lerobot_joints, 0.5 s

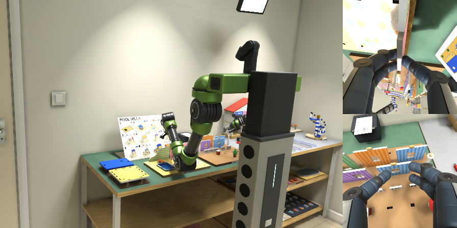R joints 41 12 125 65 -105 71, 546 -418 174, 79 -8 -61, -9 -100 2, 29, tips 0 -24 146, 12 22 147, -12 22 147. L joints -12 23 106 16 -90 -154, 585 12 105, -12 -47 -88, 99 -7 -10, 0, tips 0 9 145, 12 -7 146, -12 -7 146. Torso joints 505. Base. Camera -938 1119 680, 81 -56 -19, -56 -83 5
{"right_j1.pos": 41.4, "right_j2.pos": 11.8, "right_j3.pos": 125.1, "right_j4.pos": 64.8, "right_j5.pos": -105.4, "right_j6.pos": 70.6, "right_grip.pos": 23, "right_thumb_x.pos": 0.0, "right_thumb_y.pos": -23.7, "right_thumb_z.pos": 145.7, "right_index_x.pos": 11.5, "right_index_y.pos": 22.4, "right_index_z.pos": 146.6, "right_middle_x.pos": -11.5, "right_middle_y.pos": 22.4, "right_middle_z.pos": 146.6, "left_j1.pos": -12.0, "left_j2.pos": 23.4, "left_j3.pos": 106.5, "left_j4.pos": 16.4, "left_j5.pos": -89.8, "left_j6.pos": -154.3, "left_grip.pos": 0, "left_thumb_x.pos": 0.0, "left_thumb_y.pos": 9.3, "left_thumb_z.pos": 144.6, "left_index_x.pos": 11.5, "left_index_y.pos": -7.4, "left_index_z.pos": 146.2, "left_middle_x.pos": -11.5, "left_middle_y.pos": -7.3, "left_middle_z.pos": 146.1, "t1.pos": 504.7, "forward.pos": 0.0, "left.pos": 0.0, "turn_left.pos": 0.0}

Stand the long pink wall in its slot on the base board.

{"right_j1.pos": 41.5, "right_j2.pos": 11.8, "right_j3.pos": 125.2, "right_j4.pos": 64.8, "right_j5.pos": -105.4, "right_j6.pos": 70.6, "right_grip.pos": 23, "right_thumb_x.pos": 0.0, "right_thumb_y.pos": -23.9, "right_thumb_z.pos": 145.7, "right_index_x.pos": 11.5, "right_index_y.pos": 22.8, "right_index_z.pos": 146.7, "right_middle_x.pos": -11.5, "right_middle_y.pos": 22.8, "right_middle_z.pos": 146.7, "left_j1.pos": -11.9, "left_j2.pos": 23.6, "left_j3.pos": 106.5, "left_j4.pos": 16.4, "left_j5.pos": -90.0, "left_j6.pos": -154.4, "left_grip.pos": 5, "left_thumb_x.pos": 0.0, "left_thumb_y.pos": 13.6, "left_thumb_z.pos": 145.1, "left_index_x.pos": 11.5, "left_index_y.pos": -11.6, "left_index_z.pos": 146.6, "left_middle_x.pos": -11.5, "left_middle_y.pos": -11.5, "left_middle_z.pos": 146.5, "t1.pos": 504.5, "forward.pos": 0.0, "left.pos": 0.0, "turn_left.pos": 0.0}
